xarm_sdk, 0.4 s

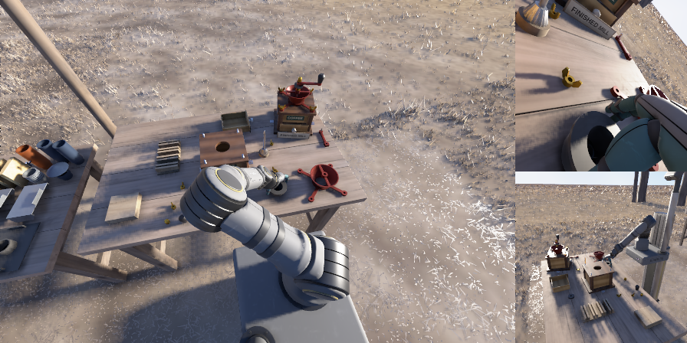R 419 -18 814, 0 0 -100, 50 -87 0, 81, tips 13 -9 104, 19 100 99, 3 96 105. Base. Head -11 54. Camera 11 145 1526, 57 -12 -81, -20 -98 0
arm.set_servo_cartesian([418.9, -17.9, 814.0, -179.9, 0.1, 29.9])
arm.set_gripper_position(850)
arm.move_thumb(13.4, -8.7, 103.9)
arm.move_index(18.6, 99.8, 99.3)
arm.move_middle(3.2, 95.6, 104.6)
base.move(0.0, 0.0, 0.0)
head.move(-11.5, 54.3)

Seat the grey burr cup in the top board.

arm.set_servo_cartesian([418.0, -18.1, 810.6, -179.9, 0.0, 29.9])
arm.move_thumb(14.9, 1.3, 104.9)
arm.move_index(19.6, 106.8, 95.3)
arm.move_middle(3.2, 84.1, 105.6)
base.move(0.0, -0.1, 0.0)
head.move(-11.5, 54.2)
